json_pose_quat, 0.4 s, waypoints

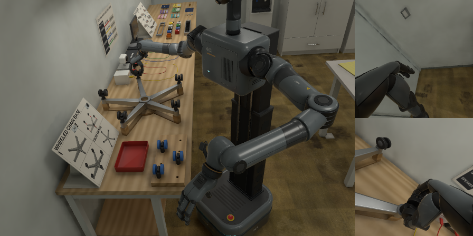R 143 -852 107, 0 0 -100, 77 -64 0, 49, tips 17 12 124, 26 78 125, 6 78 125, -14 43 56. L 594 379 245, 0 0 -100, -100 0 0, 96, tips 17 13 122, 29 -106 123, 6 -107 125, -18 -107 121. Base. Camera 917 840 1032, -43 -68 -60, -80 59 -9
{"right": {"position": [0.143, -0.852, 0.107], "rotation": [0.001, -0.906, -0.423, 0.002], "gripper": 0.049, "thumb": [0.017, 0.012, 0.124], "index": [0.026, 0.078, 0.125], "middle": [0.006, 0.078, 0.125], "ring": [-0.014, 0.043, 0.056]}, "left": {"position": [0.594, 0.379, 0.245], "rotation": [0.000, -0.707, 0.707, 0.000], "gripper": 0.096, "thumb": [0.017, 0.013, 0.122], "index": [0.029, -0.106, 0.123], "middle": [0.006, -0.107, 0.125], "ring": [-0.018, -0.107, 0.121]}, "base": [0.000, 0.000, 0.000]}

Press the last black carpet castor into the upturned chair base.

{"right": {"position": [0.142, -0.852, 0.122], "rotation": [0.001, -0.906, -0.423, 0.001], "gripper": 0.065, "thumb": [0.017, 0.004, 0.123], "index": [0.027, 0.088, 0.124], "middle": [0.006, 0.088, 0.124], "ring": [-0.014, 0.041, 0.061]}}
